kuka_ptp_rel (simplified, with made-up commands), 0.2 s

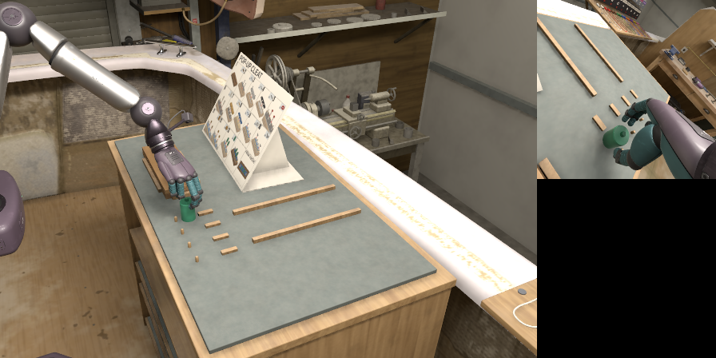R joints -45 45 -55 105 1 33 74, 535 -69 75, 0 0 -100, 34 -94 0, 48, tips 14 15 124, 24 78 125, 7 78 126, -10 40 66, -21 39 60. Torso joints 705. Base. Camera 266 -1140 792, 36 77 -52, 91 -42 0

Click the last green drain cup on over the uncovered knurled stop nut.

PTP_REL {A1 0.34, A2 0.92, A3 0.57, A4 0.17, A5 0.43, A6 -0.93, A7 0.28}
